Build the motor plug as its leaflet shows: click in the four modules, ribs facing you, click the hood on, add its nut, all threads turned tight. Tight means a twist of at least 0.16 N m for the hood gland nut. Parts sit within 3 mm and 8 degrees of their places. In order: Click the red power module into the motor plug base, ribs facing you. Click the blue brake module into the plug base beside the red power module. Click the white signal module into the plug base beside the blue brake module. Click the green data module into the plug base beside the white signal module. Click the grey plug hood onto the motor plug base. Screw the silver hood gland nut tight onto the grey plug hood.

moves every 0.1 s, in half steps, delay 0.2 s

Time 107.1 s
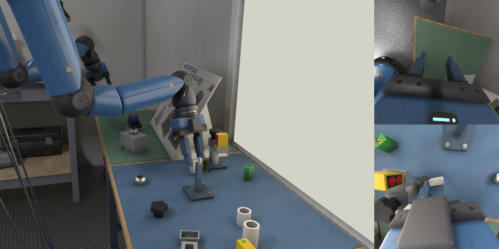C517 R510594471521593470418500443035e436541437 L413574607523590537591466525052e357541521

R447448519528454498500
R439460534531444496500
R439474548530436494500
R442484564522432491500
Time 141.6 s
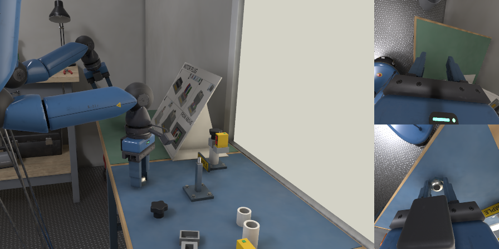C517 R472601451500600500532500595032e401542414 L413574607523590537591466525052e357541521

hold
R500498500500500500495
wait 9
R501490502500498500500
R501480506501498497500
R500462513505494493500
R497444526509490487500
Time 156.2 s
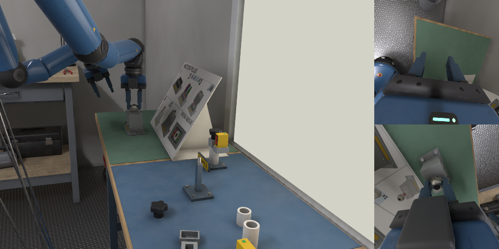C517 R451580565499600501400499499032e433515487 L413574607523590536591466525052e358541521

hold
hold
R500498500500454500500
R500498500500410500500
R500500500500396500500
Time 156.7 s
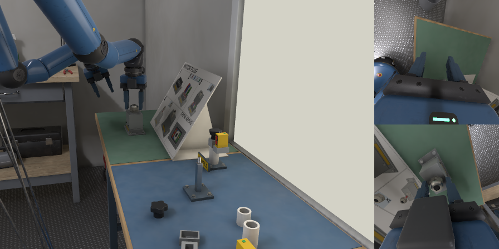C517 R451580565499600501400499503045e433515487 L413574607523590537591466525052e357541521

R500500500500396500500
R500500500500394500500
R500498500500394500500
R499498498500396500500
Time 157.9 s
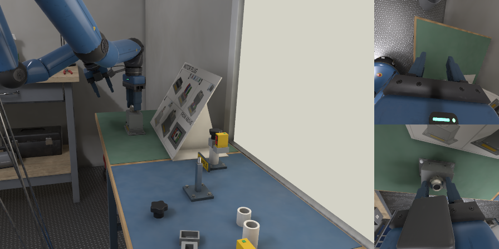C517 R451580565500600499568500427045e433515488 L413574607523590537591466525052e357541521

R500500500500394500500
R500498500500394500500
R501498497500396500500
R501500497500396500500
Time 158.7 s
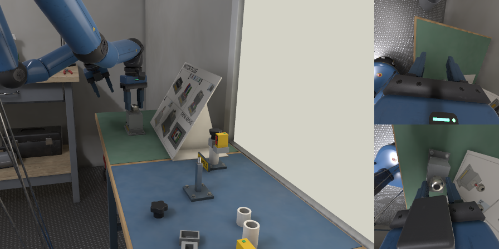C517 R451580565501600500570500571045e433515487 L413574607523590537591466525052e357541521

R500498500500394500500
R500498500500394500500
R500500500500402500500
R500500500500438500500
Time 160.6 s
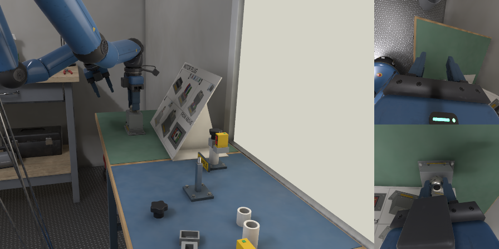C517 R451580565500600500452500588032e433515487 L413574607523590537591466525052e357541521

hold
hold
R500498500500544500500
R500498500500588500500
R500498500500604500500
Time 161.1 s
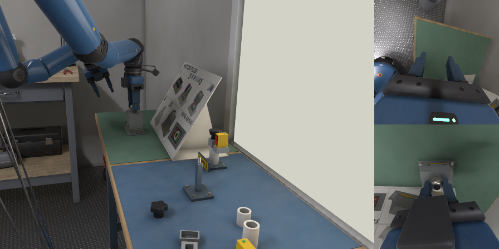C517 R451580565500600500456500590032e433515487 L413574607523590537591466525052e357541521

R500498500500606500500
R499498498500606500500
R499498498500606500500
R499498498500606500500
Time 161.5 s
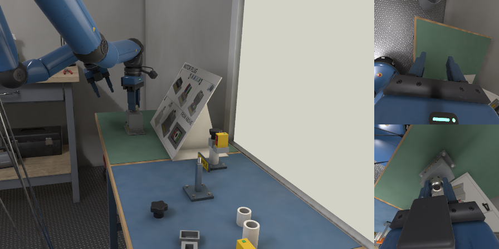C517 R451580565500600500533500594032e433515487 L413574607523590537591466525052e357541521

R499498498500604500500
R499500498500604500500
R499500498500606500500
R499500498500606500500
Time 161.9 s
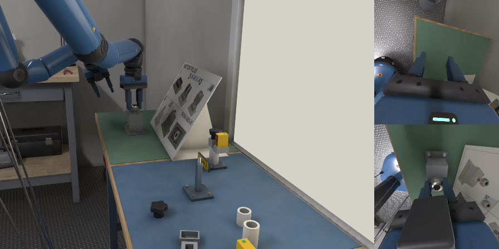C517 R451580565500600500586500551032e433515488 L413574607523590536591466525052e358541521

R499500498498606501500
R499500498498606501500
R499500498500606500500
R499500498500604500500
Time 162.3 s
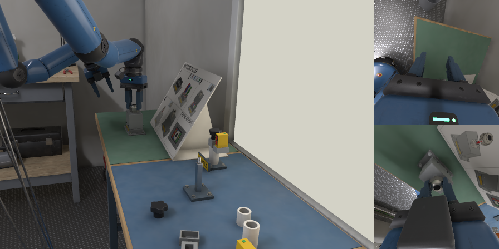C517 R451580565500600499596500473032e433514488 L413574607523590537591466525052e358541521

R499500498500604500500
R499500498500606500500
R499500498500606500500
R499500498500606500500
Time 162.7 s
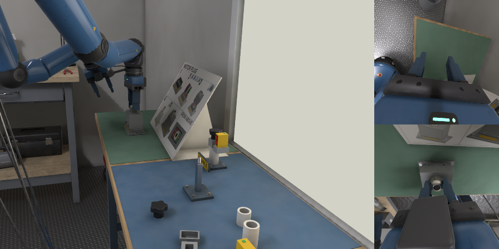C517 R451580565500600500538500408032e433515488 L413574607523590536591466525052e357541521

R499500498500606500500
R499500498500606500500
R499500498500606500500
R499500498500606500500
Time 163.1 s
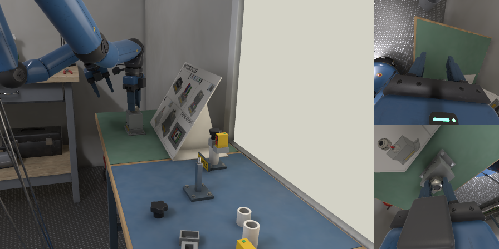C517 R451580565500600500459500409032e433515488 L413574607523590536591466525052e357541521

R499500498500606500500
R500500500500604500500
R500500500500598500513
R500498500500560500500
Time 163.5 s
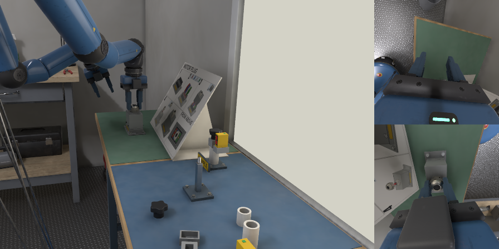C517 R451580565500600500406500466032e433515487 L413574607523590536591466525052e357541521

R500498500500520500500
hold
hold
R499500498500500500500
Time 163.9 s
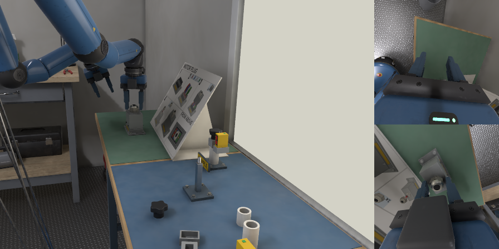C517 R451580565500600501400500502045e433515487 L413574607523590536591466525052e357541521

hold
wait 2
R500498500500456500500
R500498500500410500500
R500500500500396500500
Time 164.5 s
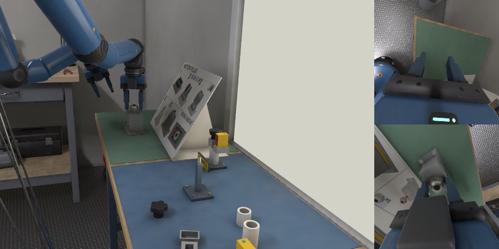C517 R451580565500600500400500498045e433515487 L413574607523590537591466525052e357541521

R500500500500396500500
R500500500500394500500
R500498500500394500500
R500498500500394500500
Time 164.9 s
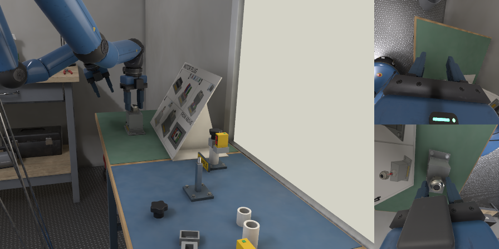C517 R451580565500600500424500435045e433515488 L413574607523590537591466525052e357541521

R499500498500394500500
R499500498500396500500
R500500500500396500500
R500498500500394500500
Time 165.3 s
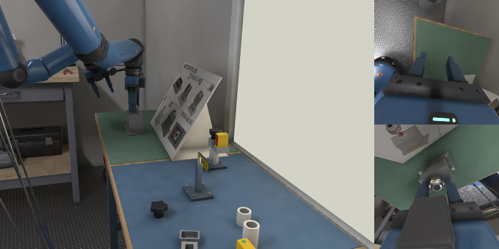C517 R451580565500600500505500400045e433515488 L413574607523590537591466525052e357541521

R500498500500394500500
R500500500500394500500
R500500500500394500500
R499500498500396500500
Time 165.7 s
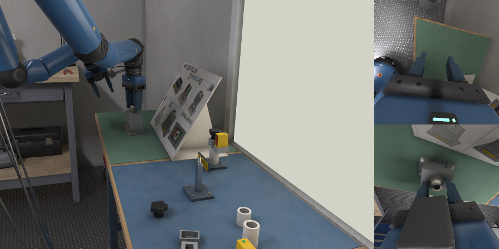C517 R451580565500600500575500434045e433515488 L413574607523590537591466525052e357541521

R499498498500396500500
R500500500500394500500
R500500500499394498500
R500500500499394498500
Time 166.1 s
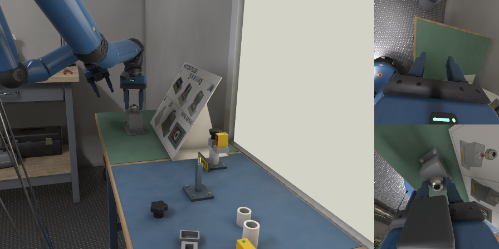C517 R451580565500600500600500508045e433515488 L413574607523590537591466525052e357541521

R500498500500394500500
R500498500500396500500
R500500500500396500500
R500500500500394500500
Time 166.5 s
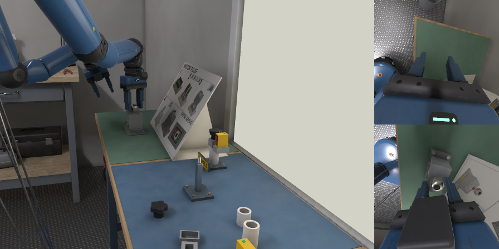C517 R451580565501600500563500578045e433515488 L413574607523590537591466525052e357541521

R500500500500394500500
R499500498500394500500
R499500498500402500500
R500498500500440500500
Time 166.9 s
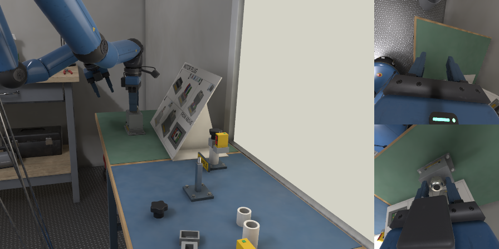C517 R451580565501600500487500599045e433515487 L413574607523590537591466525052e357541521

R500498500500480500500
hold
R500500500500500500486
hold
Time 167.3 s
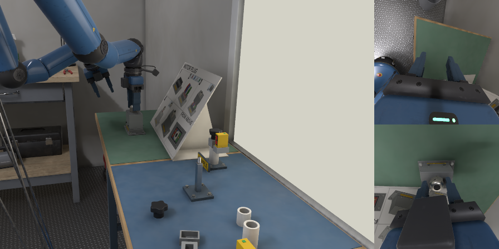C517 R451580565500600500452500588045e433515487 L413574607523590537591466525052e357541521

hold
hold
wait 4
R500500500500542500500
R500500500500582500500
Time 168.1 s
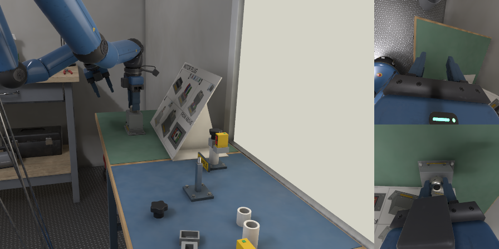C517 R451580565500600500452500588032e433515487 L413574607523590537591466525052e357541521

R500500500500596500500
R500500500500596500500
R499500498500596500500
R499500498500596500500
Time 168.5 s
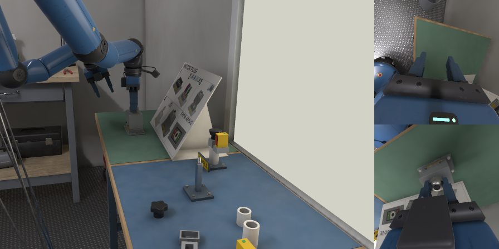C517 R451580565500600500499500600032e433515487 L413574607523590537591466525052e357541521

R499500498500598500500
R499500498500598500500
R499500498500596500500
R499500498500596500500
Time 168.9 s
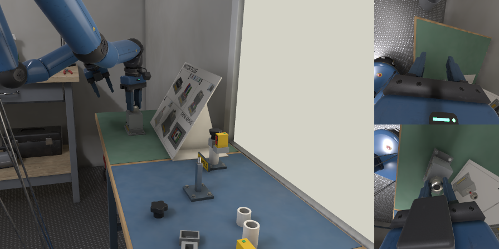C517 R451580565501600500567500575032e433515488 L413574607523590536591466525052e357541521

R499500498500598500500
R499500498500598500500
R499500498498596501497
R499500498498596501496
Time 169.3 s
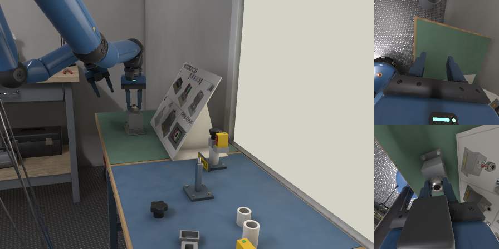C517 R451580565501600500600499510032e433515488 L413574607523590536591466525052e358541521

R499500498500596500508
R499500498500598500504
R499500498500598500500
R499500498500590500500
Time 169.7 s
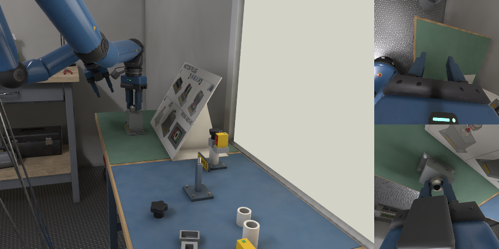C517 R451580565500600499580500441032e433514488 L413574607523590537591466525052e357541521

R499500498500554500500
R499500498500518500500
R499500498500504500500
hold
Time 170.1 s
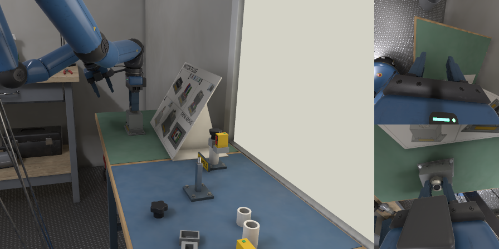C517 R451580565500600499532500405031e433514488 L413574607523590536591466525052e357541521

hold
hold
R499500498500520500500
R499500498500542500500
